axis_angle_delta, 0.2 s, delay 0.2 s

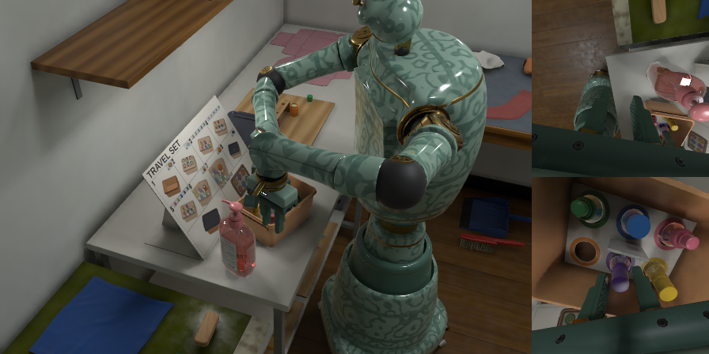R 405 -17 863, 1 0 -100, 33 95 0, 32. L 433 277 1036, -1 0 -100, 62 -78 -1, 28. Base. Camera 556 1162 1898, -10 -77 -63, -99 14 -2

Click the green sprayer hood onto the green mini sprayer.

right position: 0.0 0.0 0.2; rotation: 0.42 -0.41 -0.81 0.1; gripper: 3.5
left position: 0.0 0.0 0.0
base: 0.0 0.0 0.0
